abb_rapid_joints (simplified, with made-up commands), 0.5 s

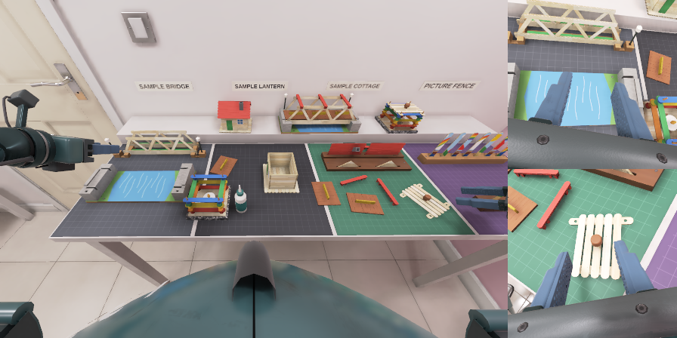R joints 100 87 -133 59 -14 61 -102, 419 -597 84, 58 49 -65, 65 -76 0, 47. L joints 107 96 -107 127 -115 44 31, 465 370 220, 76 -14 -63, -18 -98 0, 44. Torso joints 386. Base. Head 0 46. Camera 110 0 513, 69 0 -72, 0 -100 0
T_ROB_R: MoveAbsJ [100.3,87.1,-133.1,59.0,-14.3,60.6,-102.4], v10, fine, tool0;
T_ROB_R: g_MoveTo 46.9;
T_ROB_L: MoveAbsJ [106.9,95.8,-107.5,127.0,-114.9,44.1,30.7], v10, fine, tool0;
T_ROB_L: g_MoveTo 43.9;
Set_torso [386.2];
Set_base [0.0,0.0,0.0];
Set_head [0.0,46.0];

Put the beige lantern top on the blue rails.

T_ROB_R: MoveAbsJ [91.7,79.8,-132.4,56.6,-4.3,56.9,-107.3], v100, fine, tool0;
T_ROB_R: g_MoveTo 27.9;
T_ROB_L: MoveAbsJ [107.2,95.8,-107.0,127.0,-114.3,44.6,30.3], v10, fine, tool0;
Set_torso [383.2];
